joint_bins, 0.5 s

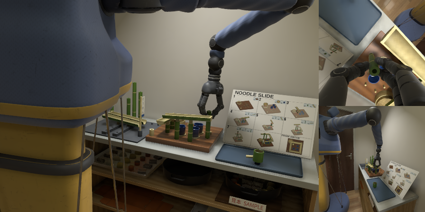R joints 99 61 -122 110 -66 -1 20, 640 -441 959, -4 4 -100, -45 89 5, 9, tips 0 -16 175, 15 16 177, -15 15 177. Torso joints 870. Base. Camera -751 -500 1341, 94 22 -24, 23 -97 3

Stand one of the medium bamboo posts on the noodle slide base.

127 129 128 128 130 128 126 0 128 120 132 128 135 130 128 134 131 127 128 128 128
